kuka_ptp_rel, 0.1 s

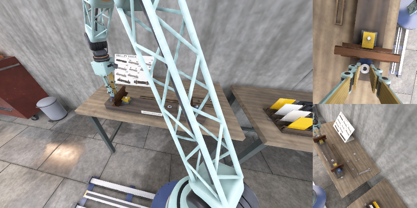R joints -20 33 92 0 55 -40, 783 271 139, 0 0 -100, -86 51 0, 28. Torso joints 10. Base. Head -20 42. Camera 59 182 597, 70 -25 -66, -34 -94 0

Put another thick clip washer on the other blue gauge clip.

PTP_REL {A1 0.00, A2 0.15, A3 0.14, A4 0.00, A5 -0.29, A6 0.00}
GRIP(0.0)
